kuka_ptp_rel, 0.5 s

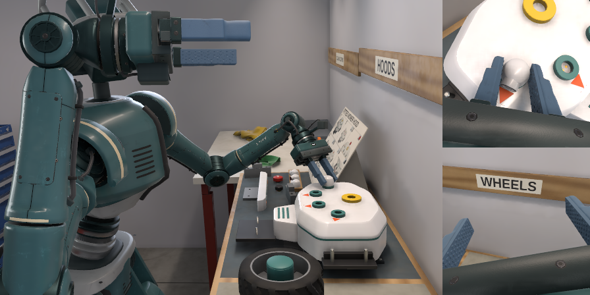R joints 41 68 34 122 -98 84 2, 371 -400 544, 97 22 -7, 23 -94 25, 110. L joints 34 33 -5 94 -111 88 -37, 554 254 149, 43 -59 -68, -80 -59 1, 30. Torso joints 425. Base. Camera 424 -925 550, -14 96 -24, 99 13 -7

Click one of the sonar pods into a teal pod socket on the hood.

R: PTP_REL {A1 -0.32, A2 -0.82, A3 1.65, A4 0.22, A5 0.18, A6 1.16, A7 -0.43}
L: PTP_REL {A1 1.40, A2 0.84, A3 0.90, A4 2.82, A5 1.66, A6 0.66, A7 1.14}
L: GRIP(1.4)
SET_torso({t1 1.1})
